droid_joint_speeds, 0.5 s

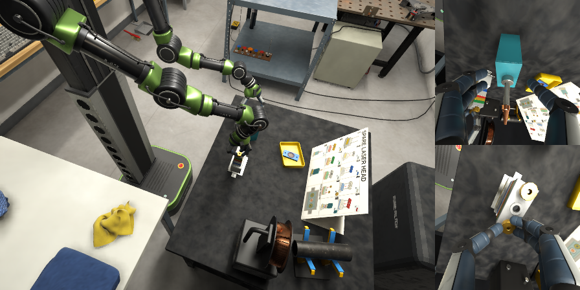R joints -21 43 29 -7 -105 -10, 599 -35 163, 9 4 -100, 85 52 10, 13, tips 0 -16 143, 12 12 145, -12 16 146. L joints 13 4 79 18 -37 -162, 590 249 142, 24 -44 -87, 87 49 0, 67, tips 0 43 146, 12 -41 146, -12 -42 146. Torso joints 843. Base. Camera 664 -604 1054, -16 53 -83, 94 34 4

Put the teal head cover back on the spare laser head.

[0.15, -0.01, -0.01, 0.88, 0.17, 1.39, 1.00, 0.000, 0.000, 0.002, 0.000, 0.000, 0.000, 0.000, 0.000, 0.000, 0.00, 0.00, 0.01, 0.00, 0.00, 0.00, 0.46, 0.000, 0.000, 0.000, 0.000, 0.000, 0.000, 0.000, 0.000, 0.000, 0.000, 0.000, 0.000, 0.000]
